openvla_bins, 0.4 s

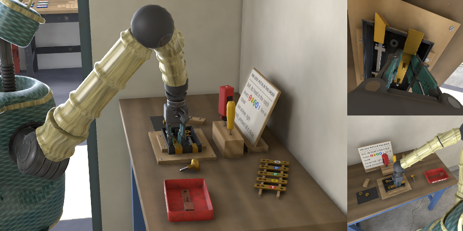R 7 95 2016, -1 90 44, -99 6 -16, 24. Base. Camera 852, 0 -93 -36

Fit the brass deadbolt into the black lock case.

127 129 128 129 128 128 88 128 128 128
